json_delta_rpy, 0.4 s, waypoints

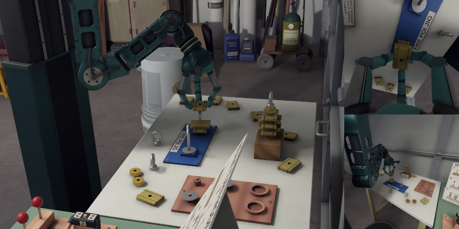R 321 152 105, 5 -2 -100, -100 -2 -5, 46, tips 0 -30 153, 29 17 152, -27 15 152. Base. Camera 904 -974 647, -47 78 -42, 87 50 -5

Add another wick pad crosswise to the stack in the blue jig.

{"arm": {"position": {"x": -0.5, "y": 0.1, "z": -44.3}, "grip": 0.30, "thumb": {"thumb_x": 0.0, "thumb_y": 1.9, "thumb_z": -0.9}, "index": {"index_x": -0.5, "index_y": 0.0, "index_z": 0.5}, "middle": {"middle_x": 0.8, "middle_y": 0.1, "middle_z": -0.1}}, "base": {"forward": -0.1, "left": 0.0, "turn_left": 0.0}}
